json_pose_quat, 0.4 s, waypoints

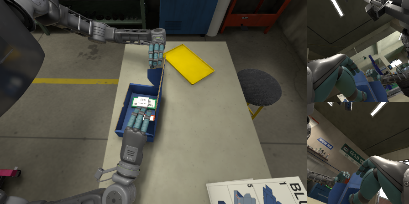R 489 -65 234, 9 93 -37, 11 36 93, 58, tips 15 8 124, 21 82 125, 4 82 125, -13 82 122. L 495 167 232, 3 -93 -36, -10 36 -93, 57, tips 15 -10 124, 21 -82 125, 4 -81 125, -13 -82 121. Base. Camera 569 -244 667, -9 49 -87, 99 15 -2
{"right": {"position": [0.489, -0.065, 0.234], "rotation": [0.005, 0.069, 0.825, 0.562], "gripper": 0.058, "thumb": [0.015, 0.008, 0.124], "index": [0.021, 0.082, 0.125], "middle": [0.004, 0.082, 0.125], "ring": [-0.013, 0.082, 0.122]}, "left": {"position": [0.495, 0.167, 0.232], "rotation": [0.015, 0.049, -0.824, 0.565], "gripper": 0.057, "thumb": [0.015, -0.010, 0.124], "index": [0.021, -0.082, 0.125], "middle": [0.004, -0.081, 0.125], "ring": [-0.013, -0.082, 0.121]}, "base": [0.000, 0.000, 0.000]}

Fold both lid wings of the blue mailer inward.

{"right": {"position": [0.495, -0.098, 0.233], "rotation": [-0.030, 0.115, 0.818, 0.562], "gripper": 0.052, "thumb": [0.015, 0.014, 0.124], "middle": [0.004, 0.082, 0.126], "ring": [-0.013, 0.083, 0.122]}, "left": {"position": [0.502, 0.199, 0.231], "rotation": [0.050, 0.096, -0.819, 0.564], "gripper": 0.051, "thumb": [0.016, -0.016, 0.124], "middle": [0.004, -0.082, 0.125]}}
